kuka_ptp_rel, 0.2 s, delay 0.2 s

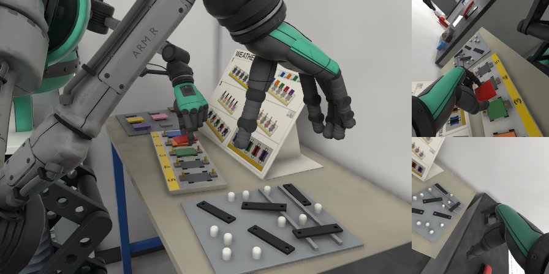R joints -14 42 58 136 67 -100 2, 321 -433 265, 0 0 -100, 100 0 0, 96, tips 15 -12 123, 21 106 124, 4 106 125, -13 107 122, -28 104 102. L joints 84 53 -101 114 97 -42 -42, 386 61 79, 5 0 -100, 5 100 0, 25, tips 15 -18 124, 15 -72 125, 6 -45 63, -10 -42 56, -22 -41 51. Torso joints 260. Base. Camera 65 -768 413, 39 85 -35, 91 -41 0

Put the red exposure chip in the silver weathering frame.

R: PTP_REL {A1 -0.01, A2 -0.04, A3 0.05, A4 0.09, A5 0.02, A6 -0.04, A7 0.03}
L: PTP_REL {A1 -1.46, A2 -1.92, A3 -0.26, A4 -1.82, A5 -0.78, A6 0.89, A7 -0.72}
L: GRIP(10.2)
